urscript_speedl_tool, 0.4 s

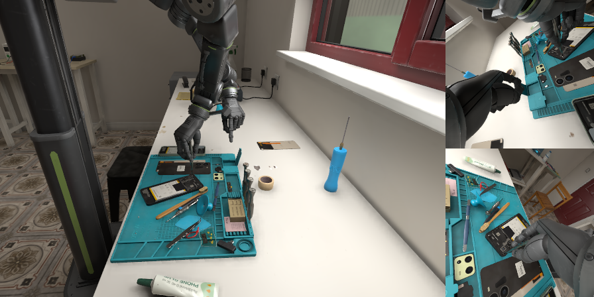R -84 355 645, 7 100 3, -71 7 -70, 1, tips 12 32 104, 21 46 106, 5 46 105, -9 35 52, -18 34 47. L 26 338 781, -6 100 -1, -38 -1 92, 0, tips 28 -65 79, 24 -89 104, 5 -33 54, -8 -32 49, -18 -31 46. Base. Camera 1180, 1 45 89, 100 -2 0

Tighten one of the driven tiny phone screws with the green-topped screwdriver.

speedl(in_tool([0.000, 0.000, 0.000, 0.00, 0.00, 0.00]), a=5) # right
rq_move(255) # right
set_thumb([0.000, 0.000, 0.000]) # right
set_index([0.000, 0.000, 0.000]) # right
set_middle([0.000, 0.000, 0.000]) # right
set_ring([0.000, 0.000, 0.000]) # right
set_little([0.000, 0.000, 0.000]) # right
speedl(in_tool([0.000, 0.000, 0.000, 0.00, 0.00, 0.00]), a=5) # left
rq_move(255) # left
set_thumb([0.000, 0.000, 0.000]) # left
set_index([0.000, 0.000, 0.000]) # left
set_middle([0.000, 0.000, 0.000]) # left
set_ring([0.000, 0.000, 0.000]) # left
set_little([0.000, 0.000, 0.000]) # left
set_base([0.000, 0.000, 0.000])
